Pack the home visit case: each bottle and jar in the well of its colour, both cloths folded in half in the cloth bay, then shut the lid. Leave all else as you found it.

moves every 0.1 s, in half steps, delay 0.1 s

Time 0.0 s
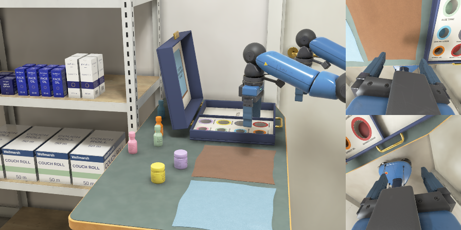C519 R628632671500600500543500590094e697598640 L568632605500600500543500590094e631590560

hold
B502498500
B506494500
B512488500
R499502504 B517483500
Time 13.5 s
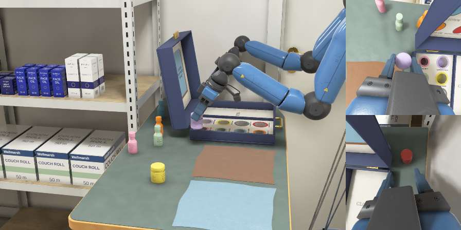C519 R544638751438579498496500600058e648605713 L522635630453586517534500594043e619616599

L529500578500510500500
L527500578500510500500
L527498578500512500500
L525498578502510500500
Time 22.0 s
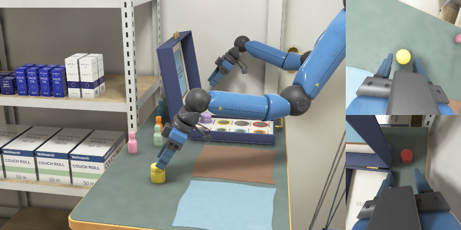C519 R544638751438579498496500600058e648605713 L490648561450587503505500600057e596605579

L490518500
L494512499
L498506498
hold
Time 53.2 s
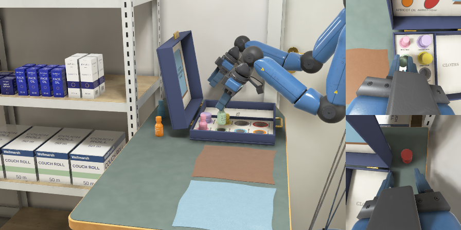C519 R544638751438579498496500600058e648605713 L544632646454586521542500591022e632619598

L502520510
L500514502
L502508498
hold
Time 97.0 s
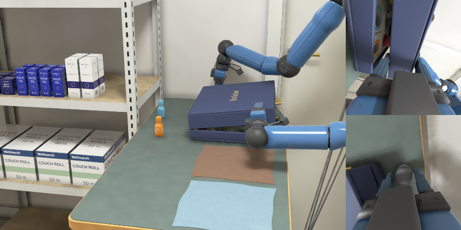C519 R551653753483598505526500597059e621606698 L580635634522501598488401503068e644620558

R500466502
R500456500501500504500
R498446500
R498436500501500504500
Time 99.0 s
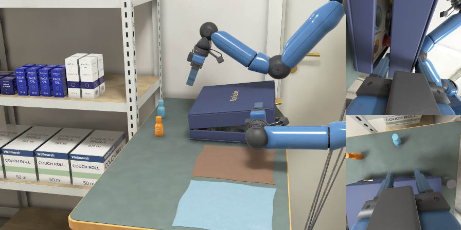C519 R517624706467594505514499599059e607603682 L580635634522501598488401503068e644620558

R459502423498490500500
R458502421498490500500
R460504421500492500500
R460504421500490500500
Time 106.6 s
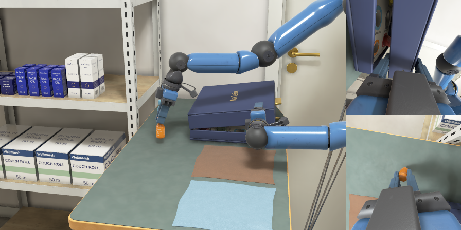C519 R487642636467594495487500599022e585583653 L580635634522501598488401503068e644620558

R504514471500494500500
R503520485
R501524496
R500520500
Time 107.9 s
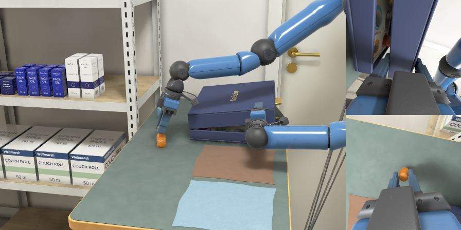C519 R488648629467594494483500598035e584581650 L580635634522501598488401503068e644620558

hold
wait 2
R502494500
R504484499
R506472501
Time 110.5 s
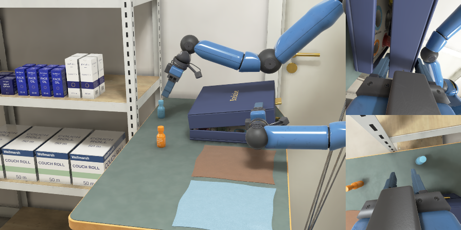C519 R492631693456590508518500598042e595595675 L580635634522501598488401503068e644620558

R496516556500506502500
R493520544
R493522534
R494516522
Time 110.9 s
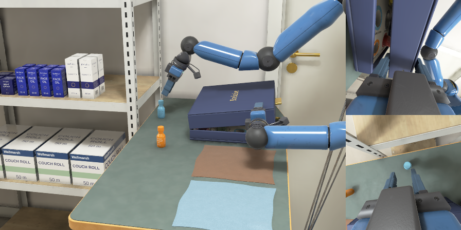C519 R492635706455589511523500597042e595593681 L580635634522501598488401503068e644620558

R497510515
hold
hold
hold
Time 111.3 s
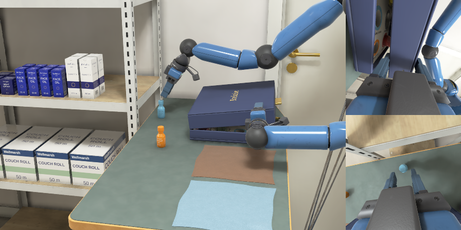C519 R491638709455589511523500597042e594592682 L580635634522501598488401503068e644620558

R500500500
hold
R496506501
R492514502
R488522501
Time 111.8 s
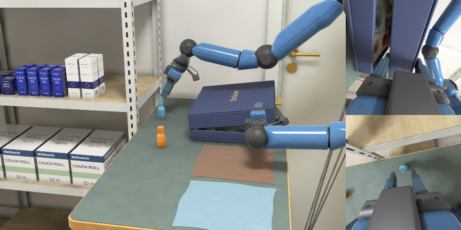C519 R490638709455589511523500597042e594592682 L580635634522501598488401503068e644620558

R486528501500500498500
R484530503
R484526503
R488522503498498500500
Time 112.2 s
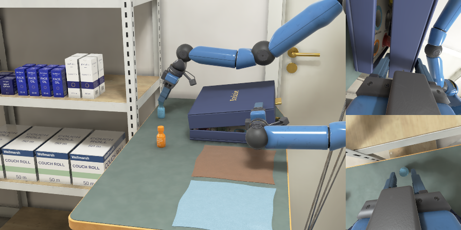C519 R487644710456589511523500597042e590588683 L580635634522501598488401503068e644620558

R492516502
R496508501500500500500
hold
R500500500
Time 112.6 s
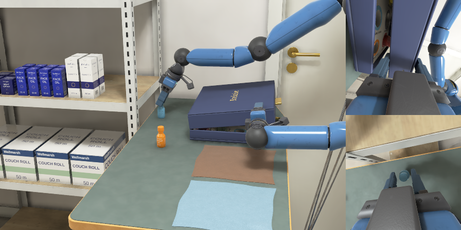C519 R485648710456589510522500598042e588584684 L580635634522501598488401503068e644620558

hold
R500500502500500500497
hold
hold
R500498500500500500497
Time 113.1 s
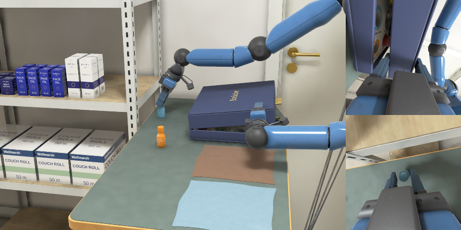C519 R485648710456589510522500598039e587584684 L580635634522501598488401503068e644620558

hold
R500500500500500500497
hold
R500500500500500500497
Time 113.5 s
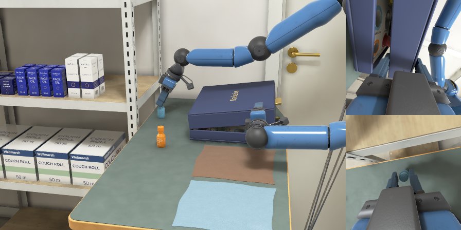C519 R485648710456589510522500598033e587584684 L580635634522501598488401503068e644620558

hold
R500498500500500500497
hold
R500500500500500500497
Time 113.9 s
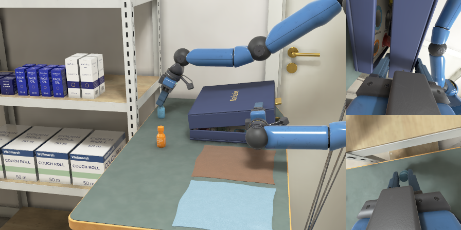C519 R485648710456589510522500598027e587584684 L580635634522501598488401503068e644620558

hold
R502500502500500500497
hold
R500500500500500500497
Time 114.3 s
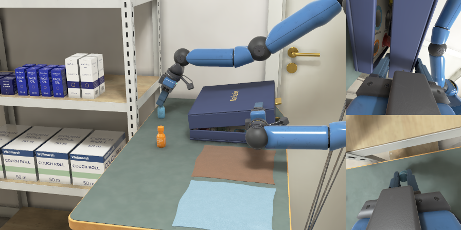C519 R485648710456589510522500598022e587584684 L580635634522501598488401503068e644620558

R500500500
hold
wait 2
R500494502
R502486502
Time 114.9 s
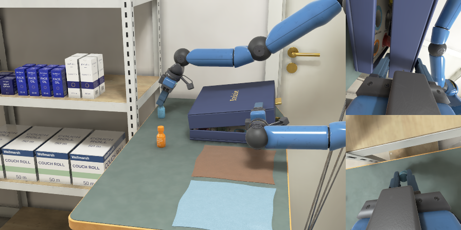C519 R485648710456589510522500598022e587584684 L580635634522501598488401503068e644620558

R503474503
R503466505
R506454507
R508446509
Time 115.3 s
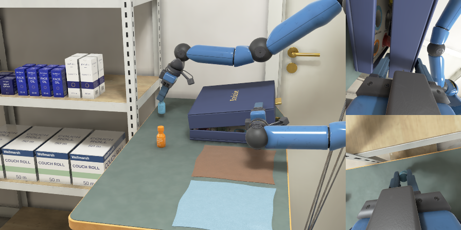C519 R486642711456589510522500598022e588585684 L580635634522501598488401503068e644620558

R510446518
R516454529
R526468546500502500500
R535480560
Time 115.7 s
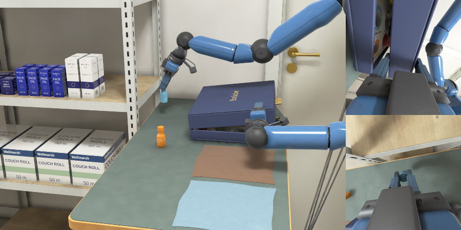C519 R489631716456589510522500597022e590587686 L580635634522501598488401503068e644620558

R540490573
R543496579500502500500
R546498580
R546496580500502500500
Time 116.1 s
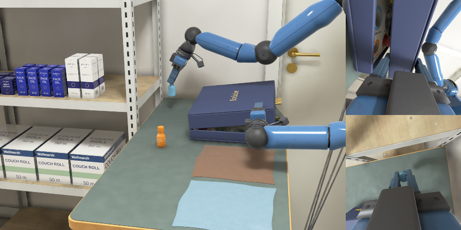C519 R498629732456589511524500597022e595590692 L580635634522501598488401503068e644620558

R545498578
R549498573500502500500
R554498562
R560498551500502500500
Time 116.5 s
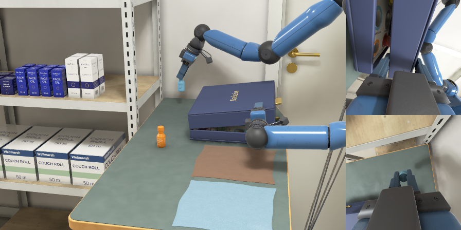C519 R509628749456589511525500597022e601591700 L580635634522501598488401504068e644620558

R566498539
R571500528
R577500514
R582498503
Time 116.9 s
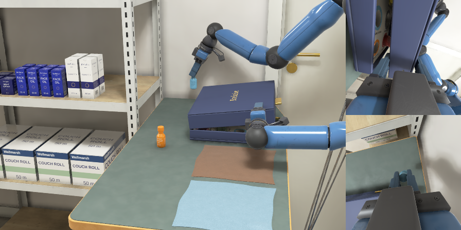C519 R525628756456589511526500597022e610597702 L580635634522501598488401504068e644620558

R587500494
R590500489
R591500485
R591500485
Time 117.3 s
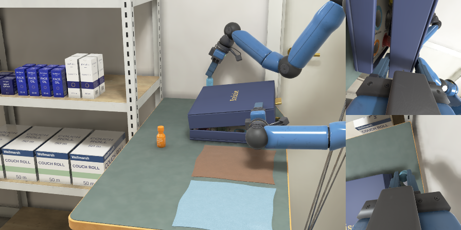C519 R544628754456589512526500597022e622606698 L580635634522501598488401503068e644620558

R589502485
R589502485
R589504485
R585506486
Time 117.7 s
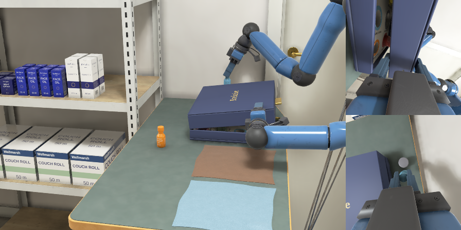C519 R564628750456589512526500597022e635613691 L580635634522501598488401503068e644620558

R579506485
R574508484
R566508486
R557508488
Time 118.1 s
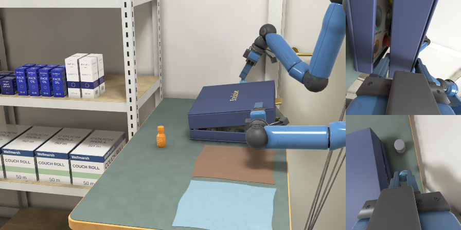C519 R582630747456589511526500597022e645618684 L580635634522501598488401503068e644620558

R547506490
R537504492
R525502495
R514504497
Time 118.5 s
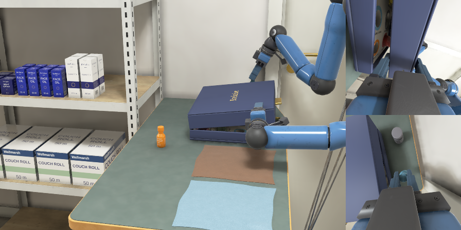C519 R592631744456589511526500597022e651619678 L580635634522501598488401503068e644620558

R506502501
hold
hold
R500498500 L501494504502500498500
L501490504
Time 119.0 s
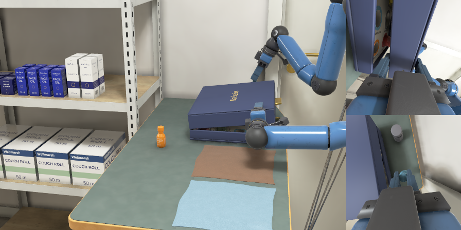C519 R593631744456589511526500597022e651619677 L580635634522501598488401503068e644620558

L499484506501500496500
L497478507500500492500
L495470507499500488500
L493464508499500486500
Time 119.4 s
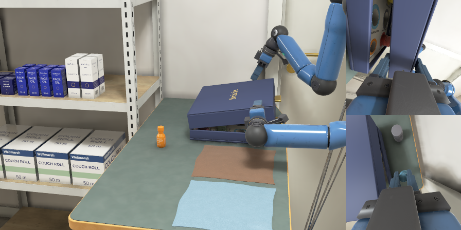C519 R593631744456589511526500597022e651619677 L580632634522500598484401504068e643620558

L489458506499502484500
L485454507498502480500
L482450510497500478500
L480450510497500478500
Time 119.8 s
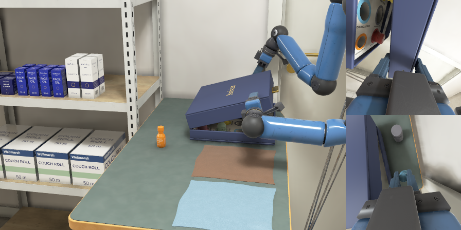C519 R593631744456589511526500597022e651619677 L577624635522500597472404507068e641620559

L475448509497500478500
L472446510497500476500
L468448511496500474500
L466448511496500474500
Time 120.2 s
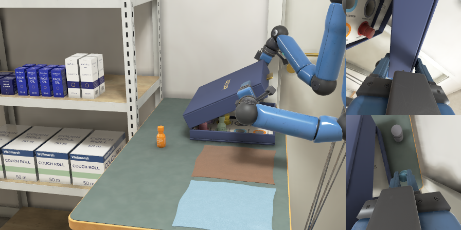C519 R593631744456589511526500597022e651619677 L571614636522501597456411511068e635620560

L464450512496498474500
L460452513497498476500
L458454513497500476500
L456456514496500474500
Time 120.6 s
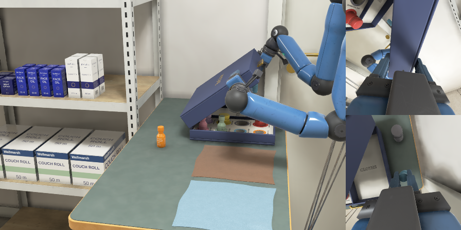C519 R593631744456589511526500597022e651619677 L562603638522500598440422514068e625620562

L454460514496500474500
L452462514496500474500
L450464515495498475500
L448468515495498475500
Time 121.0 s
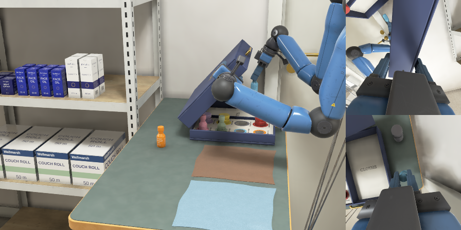C519 R593631744456589511526500597022e651619677 L552595640523500597426435517068e613618565

L448470515496498474500
L446472516496498474500
L444476516495498475500
L444478516495498475500
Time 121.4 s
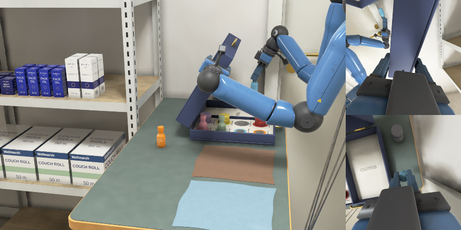C519 R593631744456589511526500597022e651619677 L541589643523500597415452520068e601614568

L442482517496498474500
L442484517496498474500
L442488517495498475500
L441492519495500475500
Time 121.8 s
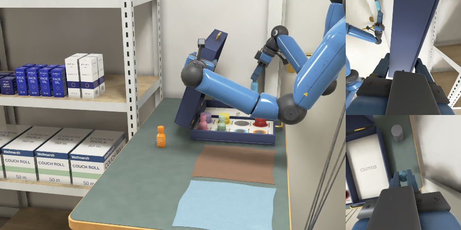C519 R593631744456589511526500597022e651619677 L528585646522500597407470521068e589608571

L441494519495500475500
L442498517495498475500
L444500516495496477500
L446502516495498477500
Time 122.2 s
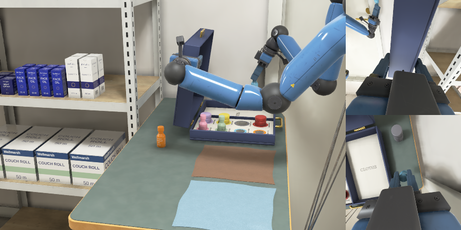C519 R593631744456589511526500597022e651619677 L515584649523500597403489523068e578600574

L450506517495498478500
L454506516496498480500
L460508515496498482500
L466508513497498484500
